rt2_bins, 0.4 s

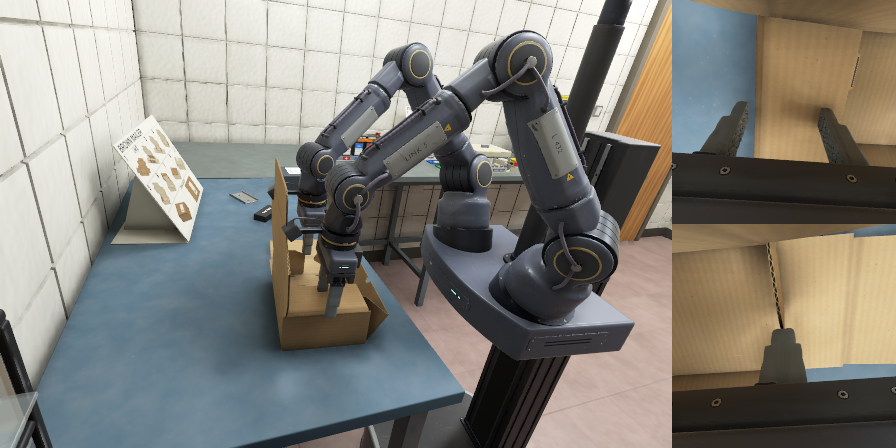R 502 -101 75, 2 0 -100, 3 -100 0, 0. L 496 124 97, 7 -3 -100, 2 -100 3, 65. Base. Camera 637 675 516, -23 -88 -42, -97 20 10

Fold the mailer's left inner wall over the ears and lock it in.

0 131 129 133 129 124 128 255 129 122 136 119 120 125 134 128 128 128
